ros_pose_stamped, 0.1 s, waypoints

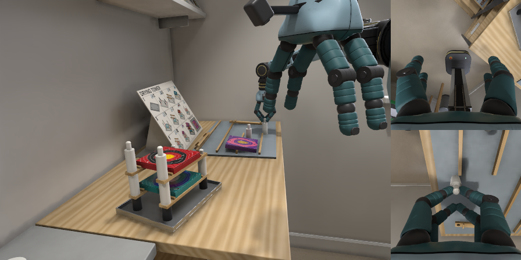R 40 -741 80, 0 0 -100, 81 -58 0, 6, tips 18 -10 130, 19 12 130, -19 7 128, -19 -5 128. L 498 40 302, 0 0 -100, 0 -100 0, 112, tips 19 66 131, 19 -66 131, -19 -66 131, -19 66 131. Base. Camera 739 294 372, -31 -91 -26, -94 34 -6
right_pose: {position: {x: 0.0395, y: -0.7414, z: 0.0798}, orientation: {x: 0.890, y: 0.457, z: 0.002, w: 0.000}}
right_gripper: {position: 0.0062}
right_thumb: {thumb_x: 0.0185, thumb_y: -0.0104, thumb_z: 0.1302}
right_index: {index_x: 0.0186, index_y: 0.0120, index_z: 0.1303}
right_middle: {middle_x: -0.0186, middle_y: 0.0067, middle_z: 0.1285}
right_ring: {ring_x: -0.0186, ring_y: -0.0046, ring_z: 0.1279}
left_pose: {position: {x: 0.4976, y: 0.0400, z: 0.3025}, orientation: {x: -1.000, y: 0.000, z: 0.001, w: 0.001}}
left_gripper: {position: 0.1117}
left_thumb: {thumb_x: 0.0186, thumb_y: 0.0661, thumb_z: 0.1310}
left_index: {index_x: 0.0186, index_y: -0.0661, index_z: 0.1310}
left_middle: {middle_x: -0.0186, middle_y: -0.0661, middle_z: 0.1310}
left_ring: {ring_x: -0.0186, ring_y: 0.0662, ring_z: 0.1310}
base: {forward: 0.0000, left: 0.0000, turn_left: 0.000}

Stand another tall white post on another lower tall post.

right_pose: {position: {x: 0.0394, y: -0.7418, z: 0.0791}, orientation: {x: 0.891, y: 0.453, z: -0.002, w: 0.000}}
right_gripper: {position: 0.0000}
right_thumb: {thumb_x: 0.0185, thumb_y: 0.0012, thumb_z: 0.1256}
right_index: {index_x: 0.0186, index_y: -0.0060, index_z: 0.1222}
right_middle: {middle_x: -0.0186, middle_y: -0.0060, middle_z: 0.1228}
right_ring: {ring_x: -0.0186, ring_y: 0.0072, ring_z: 0.1220}
left_pose: {position: {x: 0.4978, y: 0.0401, z: 0.3025}, orientation: {x: -1.000, y: 0.000, z: 0.001, w: 0.001}}
base: {forward: 0.0004, left: -0.0003, turn_left: 0.000}
